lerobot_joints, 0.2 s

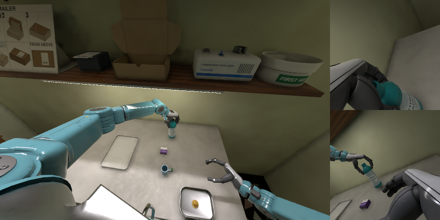R joints 61 35 -120 73 52 40 92, 414 -60 930, -26 93 -28, 96 27 -1, 65, tips 15 6 124, 21 87 126, 4 87 125. L joints 62 34 -74 64 67 -40 2, 601 220 951, 0 -1 -100, -89 46 0, 45, tips 16 -15 124, 21 -75 125, 4 -75 125. Torso joints 446. Base. Camera 107 37 1514, 69 34 -64, 44 -90 0
{"right_j1.pos": 60.6, "right_j2.pos": 34.9, "right_j3.pos": -120.5, "right_j4.pos": 73.1, "right_j5.pos": 51.9, "right_j6.pos": 39.7, "right_j7.pos": 92.0, "right_grip.pos": 68, "right_thumb_x.pos": 15.0, "right_thumb_y.pos": 6.4, "right_thumb_z.pos": 124.4, "right_index_x.pos": 21.0, "right_index_y.pos": 86.7, "right_index_z.pos": 125.7, "right_middle_x.pos": 4.2, "right_middle_y.pos": 87.1, "right_middle_z.pos": 125.1, "left_j1.pos": 61.6, "left_j2.pos": 34.3, "left_j3.pos": -73.9, "left_j4.pos": 64.1, "left_j5.pos": 67.4, "left_j6.pos": -40.3, "left_j7.pos": 2.1, "left_grip.pos": 47, "left_thumb_x.pos": 15.6, "left_thumb_y.pos": -15.2, "left_thumb_z.pos": 124.3, "left_index_x.pos": 21.2, "left_index_y.pos": -75.3, "left_index_z.pos": 125.2, "left_middle_x.pos": 3.7, "left_middle_y.pos": -75.3, "left_middle_z.pos": 125.3, "t1.pos": 446.5, "forward.pos": 0.0, "left.pos": 0.0, "turn_left.pos": 0.0}

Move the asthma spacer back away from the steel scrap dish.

{"right_j1.pos": 60.6, "right_j2.pos": 34.9, "right_j3.pos": -120.5, "right_j4.pos": 73.1, "right_j5.pos": 51.9, "right_j6.pos": 39.8, "right_j7.pos": 92.0, "right_grip.pos": 68, "right_thumb_x.pos": 15.1, "right_thumb_y.pos": 6.2, "right_thumb_z.pos": 124.4, "right_index_x.pos": 21.2, "right_index_y.pos": 86.3, "right_index_z.pos": 125.3, "right_middle_x.pos": 4.2, "right_middle_y.pos": 86.5, "right_middle_z.pos": 125.7, "left_j1.pos": 62.0, "left_j2.pos": 31.7, "left_j3.pos": -73.7, "left_j4.pos": 59.7, "left_j5.pos": 58.4, "left_j6.pos": -40.6, "left_j7.pos": 15.3, "left_grip.pos": 31, "left_thumb_x.pos": 18.6, "left_thumb_y.pos": -50.1, "left_thumb_z.pos": 114.4, "left_index_x.pos": 20.1, "left_index_y.pos": -53.3, "left_index_z.pos": 119.2, "left_middle_x.pos": 4.6, "left_middle_y.pos": -62.5, "left_middle_z.pos": 121.6, "t1.pos": 446.5, "forward.pos": 0.0, "left.pos": 0.2, "turn_left.pos": 0.0}
